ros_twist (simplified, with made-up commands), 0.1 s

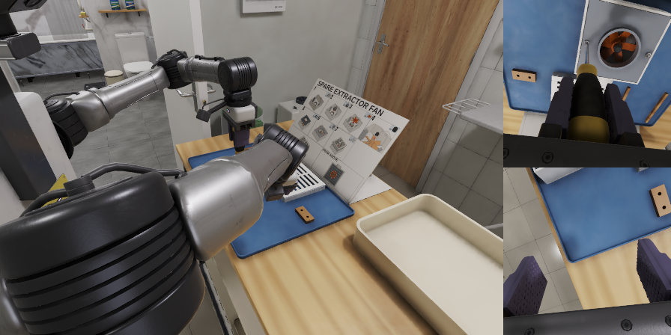R 531 46 203, -7 50 -86, 99 14 0, 94. L 487 235 230, 0 0 -100, -35 94 0, 29. Base. Camera 456 -429 598, 8 82 -57, 100 -10 1

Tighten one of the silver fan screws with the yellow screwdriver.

right_twist: {linear: {x: 0.000, y: 0.000, z: 0.000}, angular: {x: 0.00, y: 0.00, z: 0.00}}
right_gripper: {position: 0.094}
left_twist: {linear: {x: 0.004, y: 0.004, z: 0.015}, angular: {x: 0.01, y: -0.01, z: 0.32}}
left_gripper: {position: 0.001}
cmd_vel: {linear: {x: 0.000, y: 0.000}, angular: {z: 0.00}}
